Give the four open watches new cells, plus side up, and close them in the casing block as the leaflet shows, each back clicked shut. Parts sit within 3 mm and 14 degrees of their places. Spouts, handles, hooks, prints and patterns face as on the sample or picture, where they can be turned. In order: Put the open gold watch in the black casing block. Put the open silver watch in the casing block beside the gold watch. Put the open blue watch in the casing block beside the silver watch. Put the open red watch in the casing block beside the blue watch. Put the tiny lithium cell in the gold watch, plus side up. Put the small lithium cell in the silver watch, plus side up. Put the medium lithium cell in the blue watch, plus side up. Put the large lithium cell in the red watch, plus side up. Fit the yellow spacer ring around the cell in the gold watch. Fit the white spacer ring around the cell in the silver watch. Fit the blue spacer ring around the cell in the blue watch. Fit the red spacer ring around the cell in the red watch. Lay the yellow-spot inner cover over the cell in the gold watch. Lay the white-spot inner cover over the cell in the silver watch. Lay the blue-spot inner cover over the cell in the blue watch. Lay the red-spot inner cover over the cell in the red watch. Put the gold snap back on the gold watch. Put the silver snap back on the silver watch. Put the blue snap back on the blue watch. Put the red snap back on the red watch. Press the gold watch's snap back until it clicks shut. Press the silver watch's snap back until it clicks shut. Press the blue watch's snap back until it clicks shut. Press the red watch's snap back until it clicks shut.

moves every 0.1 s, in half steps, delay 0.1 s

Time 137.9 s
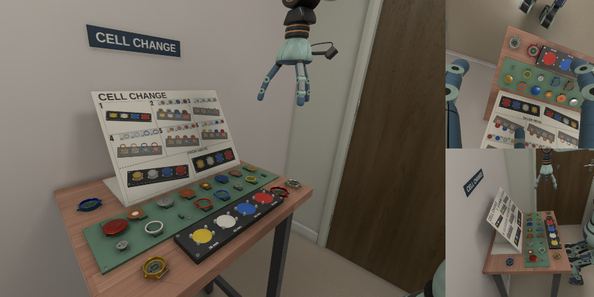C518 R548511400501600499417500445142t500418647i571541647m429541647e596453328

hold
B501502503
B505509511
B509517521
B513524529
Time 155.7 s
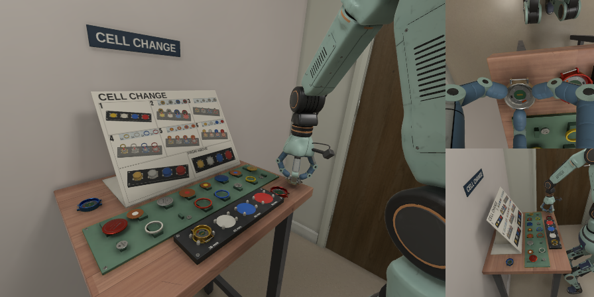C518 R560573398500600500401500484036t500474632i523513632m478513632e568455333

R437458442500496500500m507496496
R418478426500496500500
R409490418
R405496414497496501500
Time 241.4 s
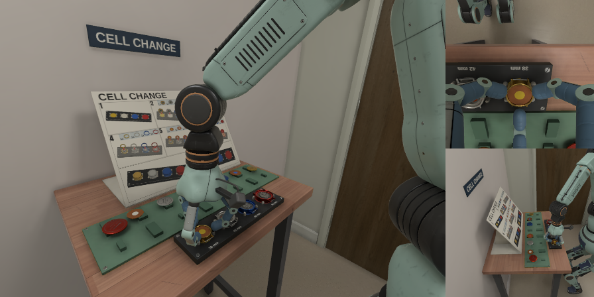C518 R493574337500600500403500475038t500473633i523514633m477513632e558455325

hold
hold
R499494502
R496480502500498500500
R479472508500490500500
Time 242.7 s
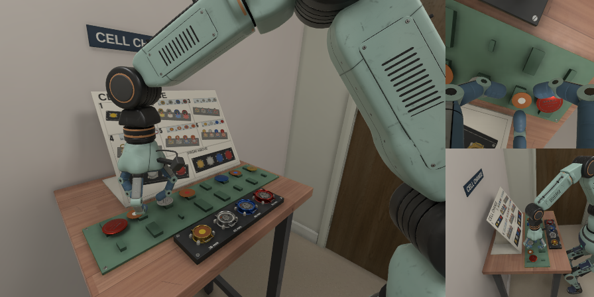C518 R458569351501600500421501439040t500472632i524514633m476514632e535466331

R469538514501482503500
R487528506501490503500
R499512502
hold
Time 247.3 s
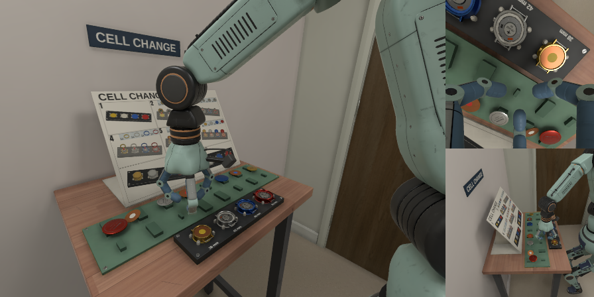C518 R482567350503600505432506427039t500472634i524513633m477513633e551458327

R407502501512486491500
R407504501512486491500
R410510503512484491500
R427520501511486493500
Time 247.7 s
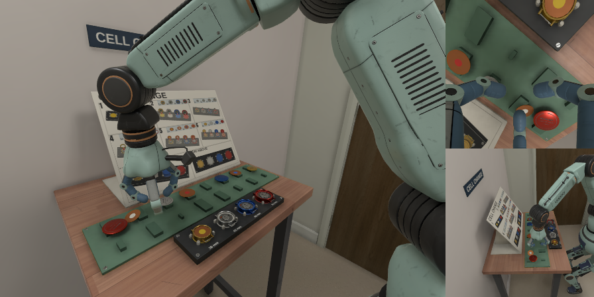C518 R463567351510599514441517421040t500472632i524514633m476514633e534467329

R446532501509490493500
R468536500506492497500
R484534500504494498500
R494522499504496498500
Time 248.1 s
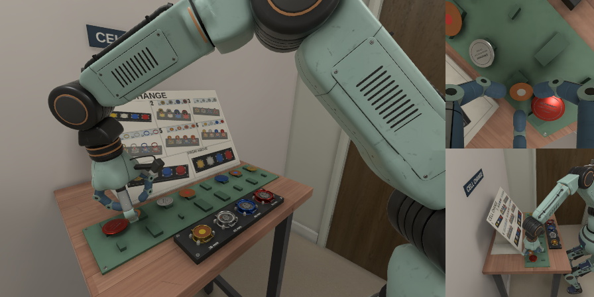C518 R451573351514597521449525418040t500472632i524514633m476514633e521476328

hold
hold
hold
R502504504497500498500
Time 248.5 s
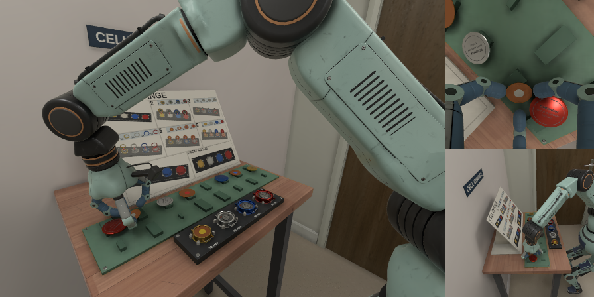C518 R450576351514596523451527417040t500472632i524514633m476514633e519478328

R501508505495500497500
R501510505
R502508504498500499500
R502504501
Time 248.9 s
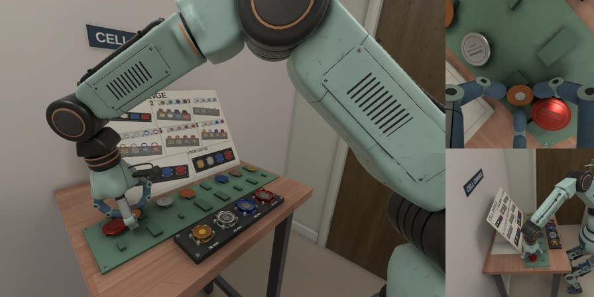C518 R450578352516597521452526416040t500472632i524514633m476514633e518479329

hold
hold
Rt500505500i495498500m504498500
hold
Rt500505500i495498500m504498500
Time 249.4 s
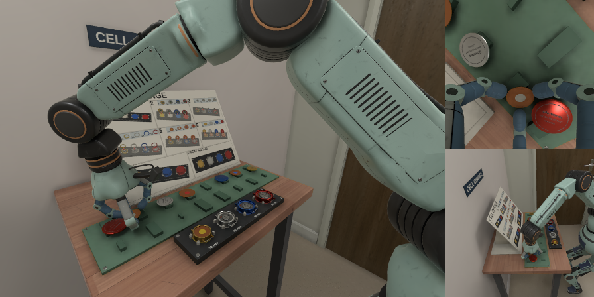C518 R451578352516597520452526416036t500474632i522513633m478513633e518479329

Rt500503500i496497500m504497500
Rt500498500i499499499m501499499
Rt500499499i497498498m503498498
R500500500t500500499
R500494500t500502499m504498498
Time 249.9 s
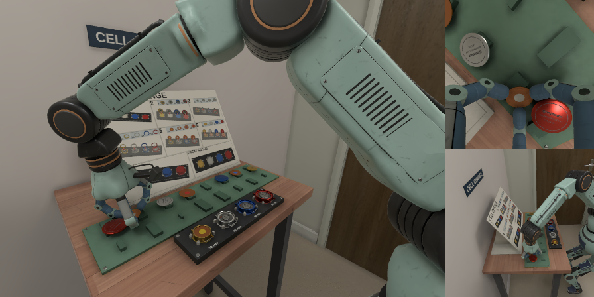C518 R451578352516597520452526416031t500476632i519511632m480511633e518479329

R501482498
R504466498497500501500
R522460499495500504500
R551462500494500506500
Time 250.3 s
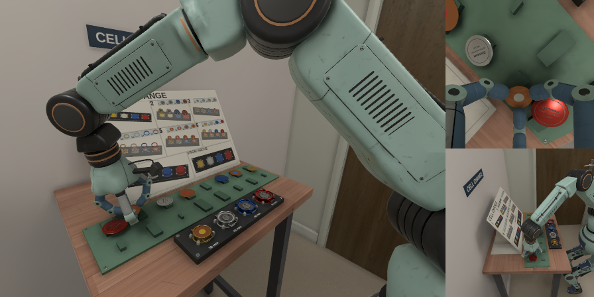C518 R451574352516597520451525416030t500476632i519511632m480511633e520478328

R580472498491500507500
R601484494490500506500
R612492494489500507500
R614494495489500507500
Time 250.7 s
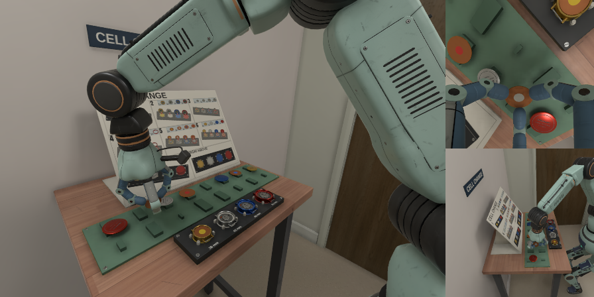C518 R467568351511598514450517415030t500476632i519511632m480511633e536466329

R612494494489500507500
R610496495489500507500
R600502496490500506500
R583510498492500505500
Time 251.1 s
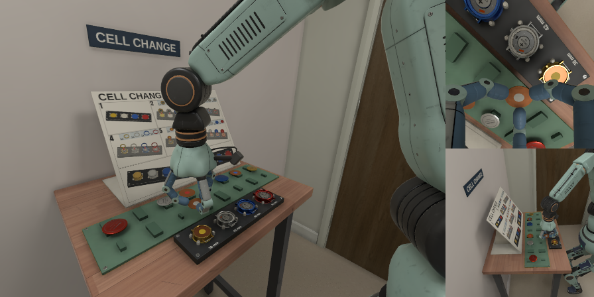C518 R491567350504600506450507414030t500476632i519511632m480511633e558456326

R558520497494500503500
R533526499495500501500
R514522499497500501500
R504512500i498499500m503497499
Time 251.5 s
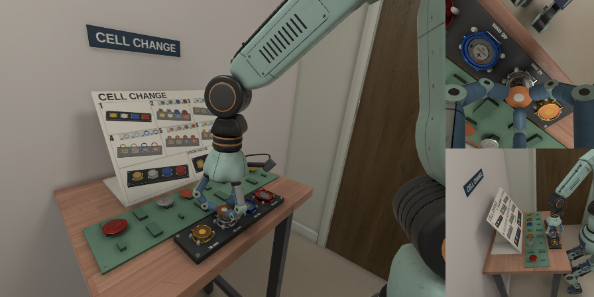C518 R504571349500600500449500414030t500476632i519511632m480511633e567453323

R500502500
hold
hold
R500504500
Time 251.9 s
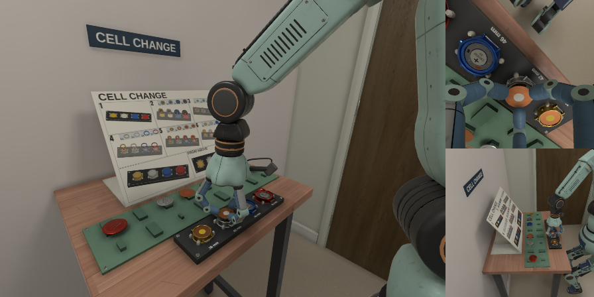C518 R505572349500600500449500414030t500476632i519511633m480511633e567453323

R499508497
R499508497
R501506498
hold
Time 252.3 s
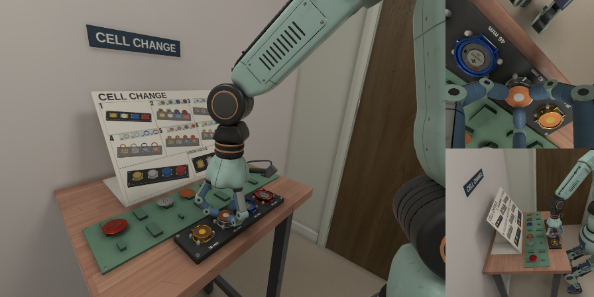C518 R505574348500600500449500414030t500476632i519511633m480511633e566453324

R500502500
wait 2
Rt500501500i499499500m502499499
Rt500501500i499500500m501500500
Rt500498500i502501500m498501500
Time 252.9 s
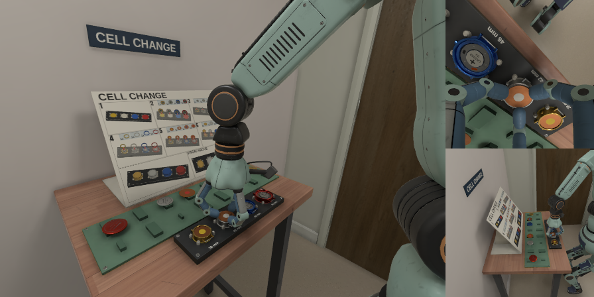C518 R505574348500600500449500414030t500476632i519511633m480511633e566453324

Rt500495500i504503500m496502500
Rt500493500i508505500m493504500
Rt500496500i508505500m493505500
Rt500499500i505503500m494504500
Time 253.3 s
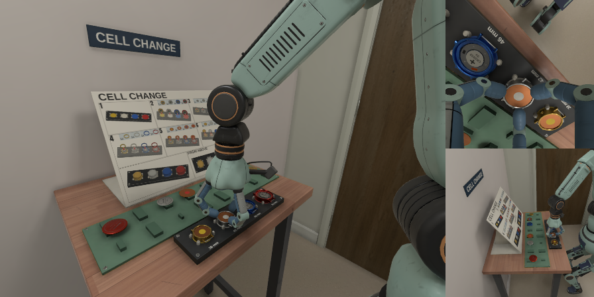C518 R505574348500600500449500414038t500471632i522513633m477512633e566454324

Ri501501500m499501500
R501492503
R501480505500502500500
R502474520500508500500
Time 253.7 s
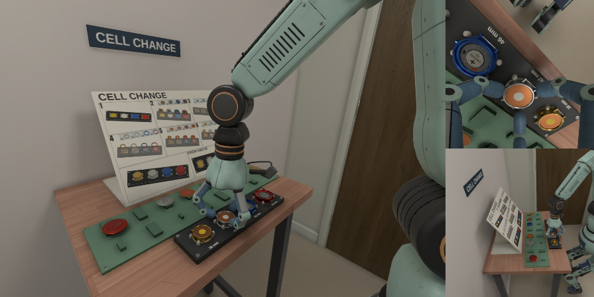C518 R505574348500600500449500414046t500470632i527516633m473516633e566453324

R506474545500516500500
R508482572500524500500
R512488598500532500500
R514494610500536500500
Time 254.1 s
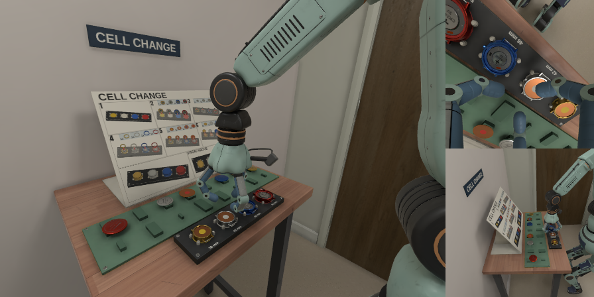C518 R506568358500600500440500420045t500470632i527516633m473515633e567453323

R515496616500536500500
R516496619501536498500
R515496620503536499500
R516496619503538499500
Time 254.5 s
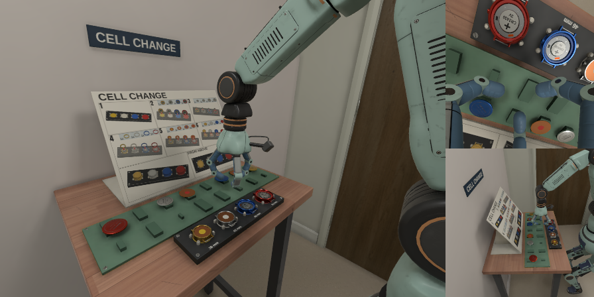C518 R509567382500600499421499439045t500470632i527516633m473515633e560456331

R514498618503538499500
R513510603503534499500
R511528581503528499500
R506538552502522501500
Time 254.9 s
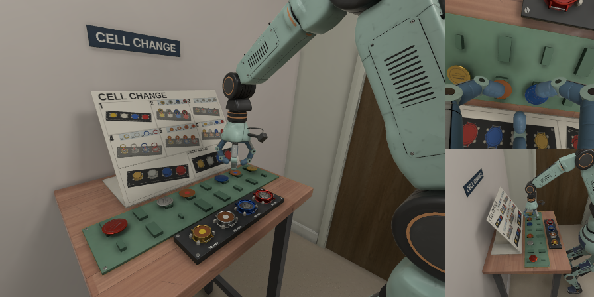C518 R513568407500600499407500462045t500470632i527516633m473515633e555462344

R503540527502516501500
R501528510500510500500
R499512502
hold
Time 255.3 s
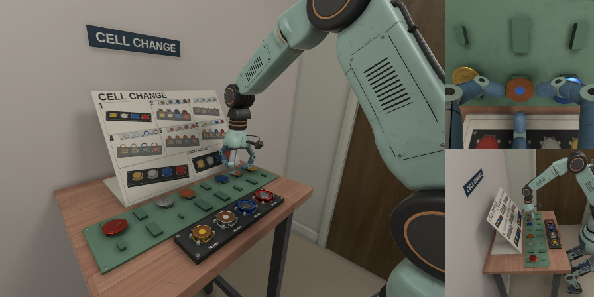C518 R514575414500600499403500475045t500470632i526516633m473515633e552467351

hold
R501506498
R501512498
R501512498
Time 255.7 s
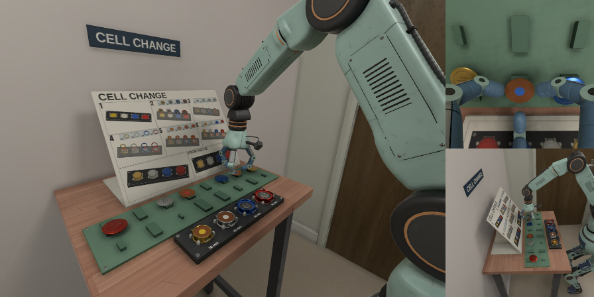C518 R514576414500600499403500475045t500470632i526516633m473515633e552467351

R500508500
R500504500
hold
hold
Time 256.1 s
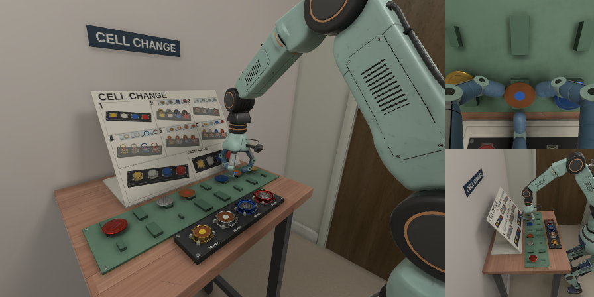C518 R514578414500600499403500475045t500470632i526516633m473515633e551467352

Rt500506500i496497500m505498500
hold
Rt500505500i496497500m505497500
Rt500499500i499500500m504497500
Rm504497500
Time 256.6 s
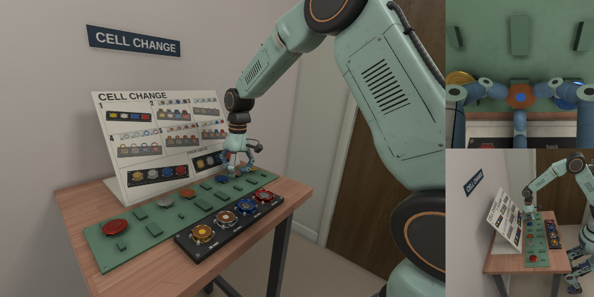C518 R514578414500600499403500475036t500475633i524513633m478513633e551467352

Rt500499500i498499499m501499499
Rt500502499i496498498m503499498
R500498500t500502499
R500490500
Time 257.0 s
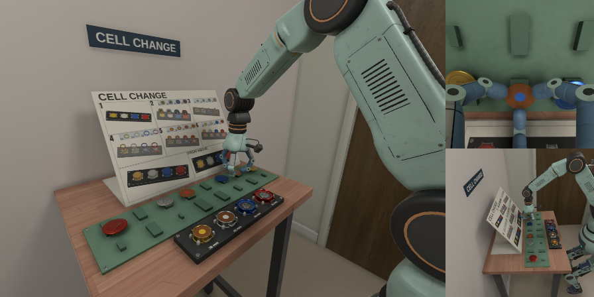C518 R514578414500600499403500475034t500474632i522513632m479512633e551467352

R501472494
R501456482
R503458448
R507472414m502498499
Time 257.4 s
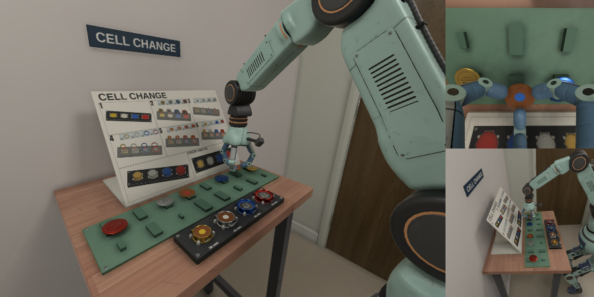C518 R514571411500600500403500475034t500474632i522513632m479512632e553465348

R510482388
R511490374
R510494369
R510496373
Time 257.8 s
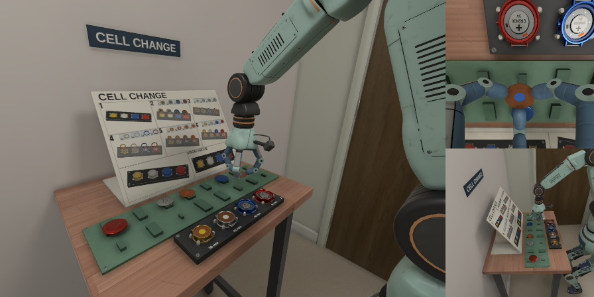C518 R516567387500600500403500475034t500474632i522513632m479512632e561456333

R510504385
R507512405
R504524438
R502530469
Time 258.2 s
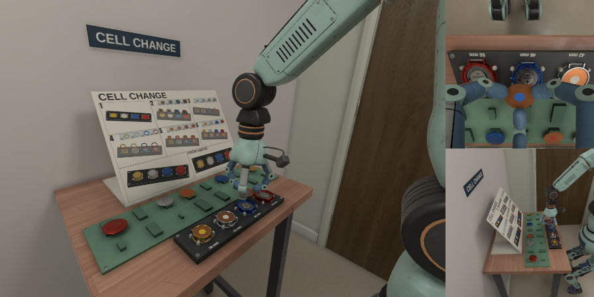C518 R518569364500600501403500475034t500474632i522513632m479512632e571452321

R501520487
hold
hold
hold
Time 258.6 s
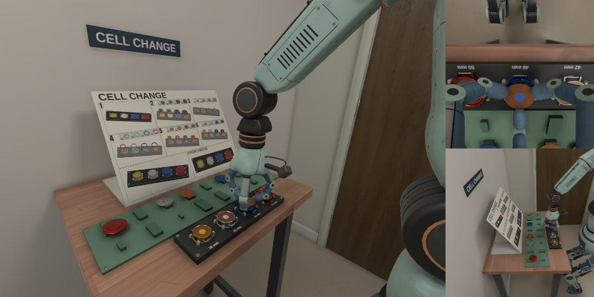C518 R518572361500600500403500475034t500474632i522513632m479512632e570452321

R497506501
R497510501
R498510499
R500506500
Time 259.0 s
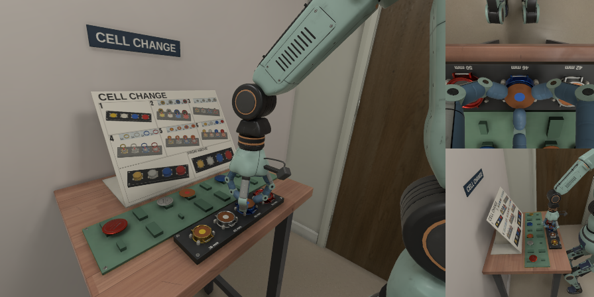C518 R518574361500600499403500475034t500474632i522513632m479512632e569453322

Ri499498499m502499499
hold
hold
Rt500501500i499499500m501499500
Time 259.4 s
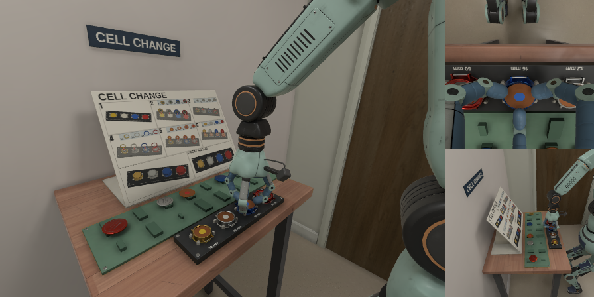C518 R518574361500600500403500475034t500474632i522513632m479512632e569453322

Rt500501500i499500500m499500500
Rt500498500i502501500m498501500
Rt500495500i504502500m496502500
Rt500493500i505503500m494504500
Rm494504500
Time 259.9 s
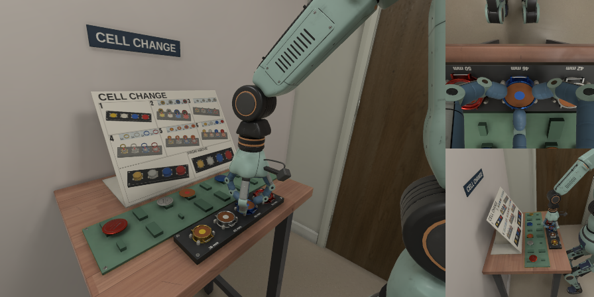C518 R518574361500600500403500475037t500472632i523513632m478512632e569453322

Rt500498500m495503500
Rm498501500
R497494501
R495480501
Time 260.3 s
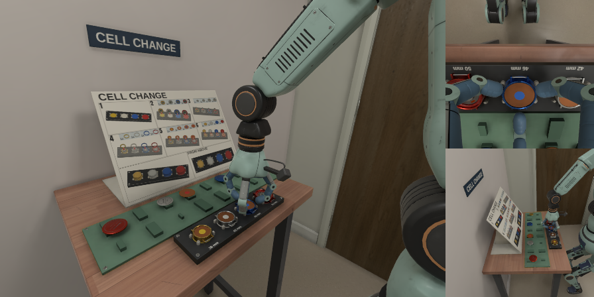C518 R518574361500600500403500475048t500468632i527516632m472516632e569453322

R479472508
R456474520
R428482532
R403490543
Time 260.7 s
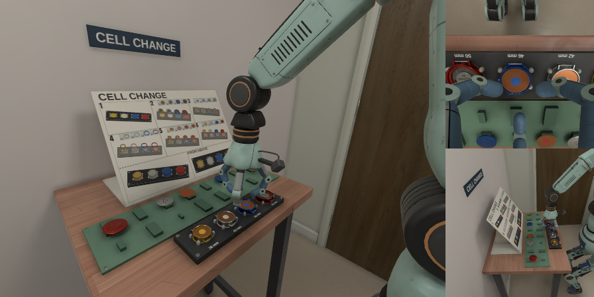C518 R513569363500600500403500475048t500468632i527516632m472516632e568453323

R394496546
R391498547
R398506542
R419522536
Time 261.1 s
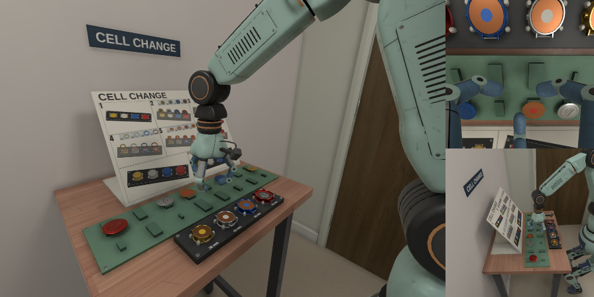C518 R491568373501600499403501475048t500468632i527516632m472516632e553459333

R444532525
R469538514
R487528506
R499514502
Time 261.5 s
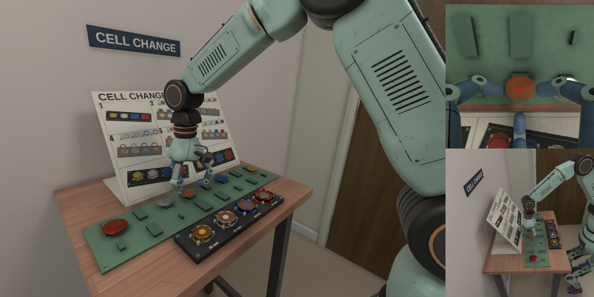C518 R477574379501600499403500475048t500468632i527516632m472516632e541466340

hold
hold
hold
R500504500
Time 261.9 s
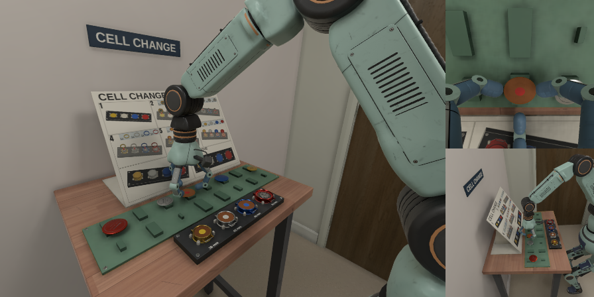C518 R477576379500600500403500475048t500468632i527516632m472516632e540467340

R500510500
R500510500
R500508500
hold
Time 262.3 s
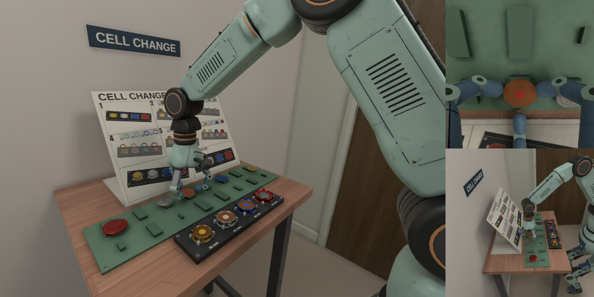C518 R477577379500600500403500475048t500468632i527516632m472516632e540467341

hold
hold
Rt500505500i496498500m505497500
hold
Ri496498500
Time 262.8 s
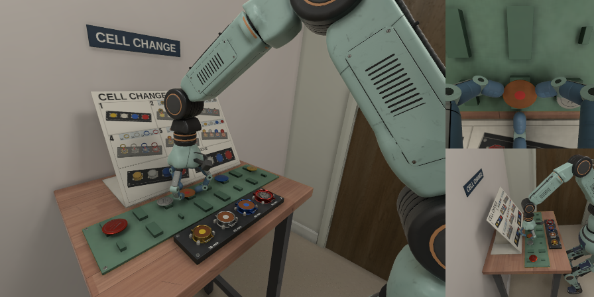C518 R477578379500600500403500475044t500470632i526515632m474515632e540467341

Rt500501500i501500500m504498500
Rm504498500
Rm504498500
Ri500499500m500500501
Rt500502499i497498499m502499499
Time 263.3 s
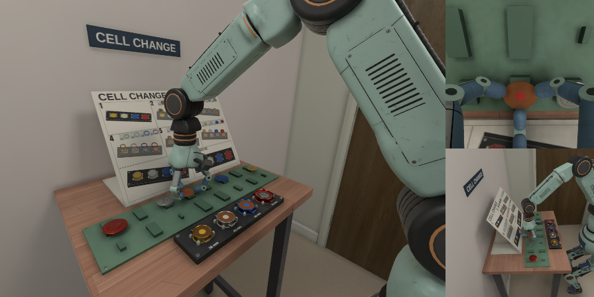C518 R477578379500600500403500475039t500472632i526515632m479512633e540467341

R501498498
R500494500t500503499m503498498
R504480500
R510462499
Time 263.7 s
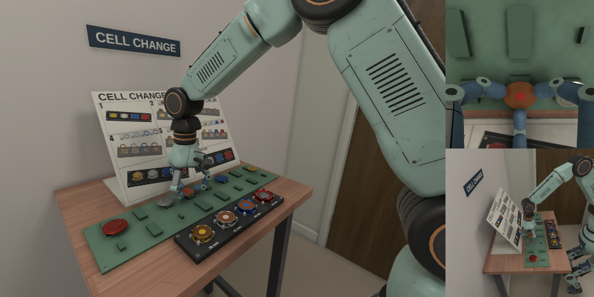C518 R477577379500600500403500475038t500472632i525514632m479512633e540467341

R535458495
R571466493
R605478492
R624488490
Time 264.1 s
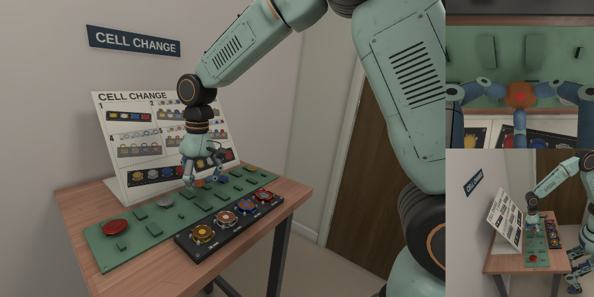C518 R488569378500600500403500475038t500473632i525514632m479513633e548462337

R632494489
R632494489
R620498489
R607506489
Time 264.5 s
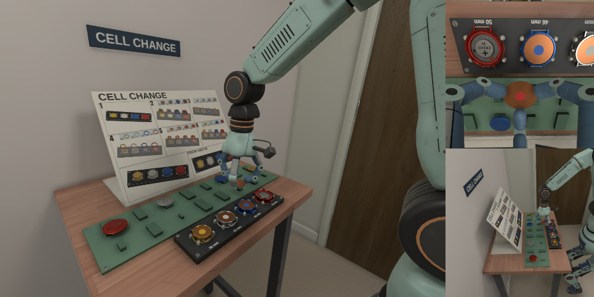C518 R516567376499600500403499475038t500473632i525514632m479512633e565454327

R580518494
R549528496
R523528500
R507514500501500498500
